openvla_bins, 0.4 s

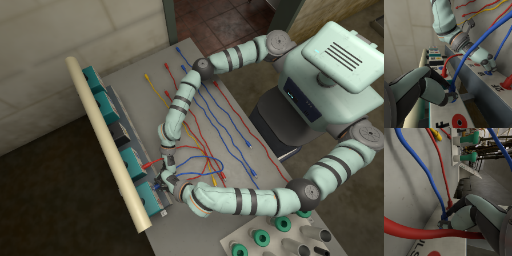R -120 197 844, -52 62 58, 49 78 -39, 3, tips 15 28 104, 14 49 105, 5 38 52. L -114 195 685, -59 50 63, 49 85 -20, 2, tips 15 -29 104, 13 -50 105, 6 -38 52. Base. Camera 912, -2 -34 -94

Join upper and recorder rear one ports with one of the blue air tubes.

134 125 130 126 125 129 21 128 116 132 127 139 132 128 128 128 135 124 129 125 125 130 21 129 140 132 126 116 132 128 128 128 128 128 128
